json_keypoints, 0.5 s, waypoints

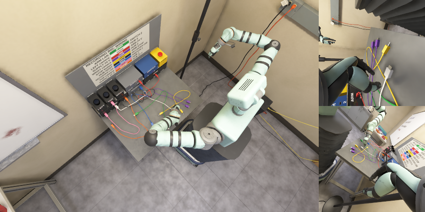R 399 -368 236, 0 0 -100, 27 96 0, 13, tips 12 21 105, 13 57 105, 5 36 62. L 363 110 55, 50 -2 -86, 5 100 1, 13, tips 12 -21 104, 12 -58 106, 5 -36 62. Base. Camera 198 557 1304, 19 -29 -94, -74 -67 6
{"right": {"points": [399.3, -368.5, 356.5, 394.8, -383.8, 236.4, 403.5, -352.2, 236.6], "thumb": [12.1, 21.4, 104.6], "index": [12.8, 57.2, 105.4], "middle": [5.4, 36.3, 62.4]}, "left": {"points": [302.6, 111.8, 158.7, 363.9, 126.3, 55.2, 362.3, 93.1, 55.0], "thumb": [12.5, -21.1, 104.4], "index": [12.4, -57.6, 105.7], "middle": [5.2, -36.5, 62.1]}, "base": [0.0, 0.0, 0.000]}

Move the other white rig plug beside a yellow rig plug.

{"right": {"points": [399.1, -368.4, 356.5, 394.5, -383.9, 236.5, 403.3, -352.2, 236.6], "thumb": [12.2, 21.1, 104.7], "index": [12.7, 57.7, 105.4], "middle": [5.4, 36.6, 62.2]}, "left": {"points": [296.8, 107.6, 148.0, 356.8, 122.9, 43.9, 356.0, 89.7, 43.8], "thumb": [12.9, -20.7, 104.4], "middle": [5.2, -36.6, 62.2]}}
